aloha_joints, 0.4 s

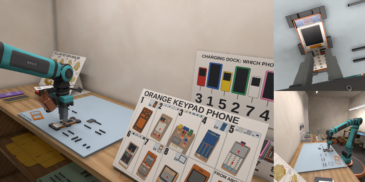R joints -12 -15 126 -1 70 -163, 471 88 51, -1 -1 -100, -8 -100 1, 23. Base. Camera -113 -776 496, 77 57 -28, 61 -79 5
[-0.216, -0.261, 2.191, -0.009, 1.218, -2.842, 0.21, 0.000, 0.000, 0.000]

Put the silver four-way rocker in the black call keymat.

[0.008, -0.157, 2.076, 0.061, 1.205, -2.574, 0.18, 0.000, 0.000, 0.000]
